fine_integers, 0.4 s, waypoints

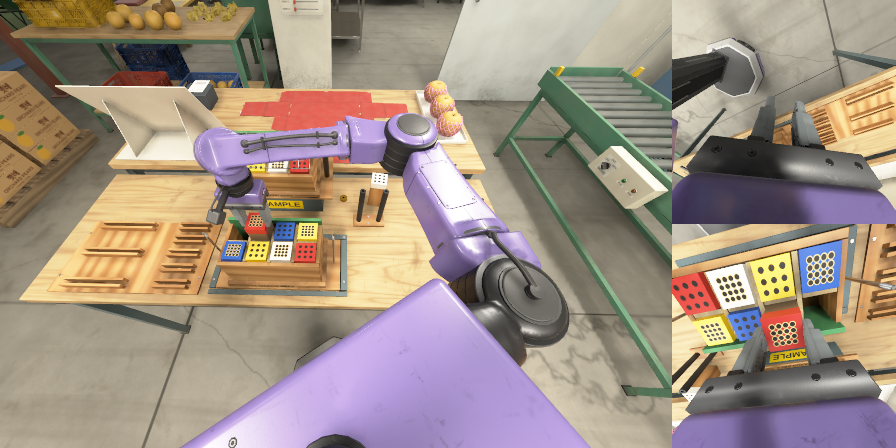R 493 -26 194, -1 0 -100, 53 85 0, 51. L 310 384 322, 0 0 -100, 94 35 0, 26. Base. Head -31 57. Camera 111 -36 664, 47 -28 -83, -51 -86 0
49329,-2627,19373,-8632,-30152,-1,5050,30957,38369,32225,17955,25766,-11,2594,0,0,0,-5355,9868

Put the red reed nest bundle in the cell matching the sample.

49335,-2543,15074,-8627,-30170,-20,4672,30939,38365,32241,17956,25767,-9,2594,5,0,-4,-5353,9867
